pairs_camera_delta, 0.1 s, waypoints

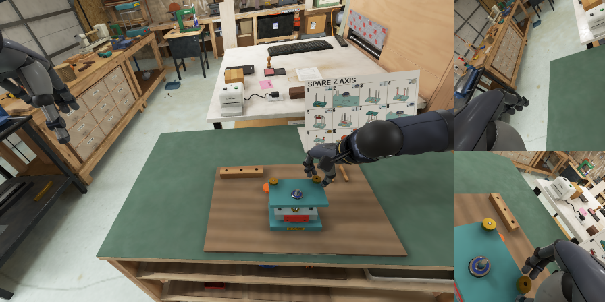R 255 74 594, 14 75 64, -40 -55 73, 30, tips 15 24 124, 24 69 125, 6 68 125, -10 42 58, -21 40 52. L -265 -54 349, 13 75 64, 44 54 -72, 96, tips 15 12 123, 21 -106 124, 4 -106 125, -13 -107 122, -28 -104 102. Base. Camera 646, -13 -75 -64

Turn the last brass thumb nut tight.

R: position x=+0 y=+0 z=+0 rotation rx=-4.2 ry=-22.8 rz=-19.0 grip=+3 thumb thumb_x=+0 thumb_y=-1 thumb_z=+0 index index_x=+0 index_y=+0 index_z=+0 middle middle_x=+0 middle_y=+2 middle_z=+0 ring ring_x=+0 ring_y=-1 ring_z=+5 little little_x=+0 little_y=-1 little_z=+4 | L: position x=-1 y=+0 z=-1 | base forward=+0 left=+0 turn_left=+0.0
